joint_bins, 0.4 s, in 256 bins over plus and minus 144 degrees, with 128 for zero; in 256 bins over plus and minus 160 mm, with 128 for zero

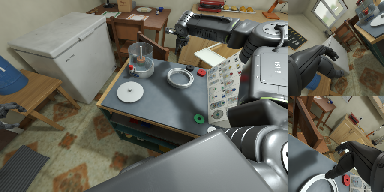R joints 108 55 -116 75 66 -68 74, 625 -454 169, 1 0 -100, 68 -73 1, 73, tips 13 -3 105, 20 82 105, 6 82 105, -8 33 55, -18 33 50. L joints 105 100 -111 124 83 -32 2, 457 350 159, 28 -12 -95, -87 39 -31, 40, tips 13 -13 104, 20 -66 105, 5 -65 105, -8 -34 56, -18 -32 50. Torso joints 692. Base. Head -22 54. Camera 121 -27 533, 55 -22 -81, -37 -93 0

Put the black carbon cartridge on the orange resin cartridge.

121 132 128 121 127 133 131 231 128 128 128 128 128 128 128 128 128 128 128 128 128 128 128 128 128 128 128 128 128 128 126 128 128 128 128 128 128 128 128 128 128 128 128 128 128 128 128 128 128 128 128 128
